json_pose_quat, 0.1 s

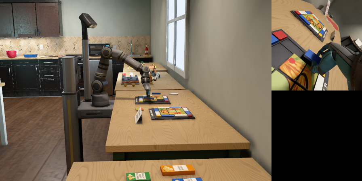R 425 -168 40, 7 -1 -100, -4 -100 0, 12, tips 15 22 91, 14 57 92, 5 38 52. Base. Camera 259 -2117 476, 4 98 -19, 100 -4 -1
{"arm": {"position": [0.425, -0.168, 0.040], "rotation": [0.003, 0.999, -0.020, 0.037], "gripper": 0.012, "thumb": [0.015, 0.022, 0.091], "index": [0.014, 0.057, 0.092], "middle": [0.005, 0.038, 0.052]}, "base": [0.000, 0.000, 0.000]}

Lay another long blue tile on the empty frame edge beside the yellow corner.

{"arm": {"position": [0.425, -0.167, 0.035], "rotation": [0.002, 0.999, -0.022, 0.036], "gripper": 0.000, "thumb": [0.014, 0.026, 0.089], "index": [0.015, 0.052, 0.090]}}
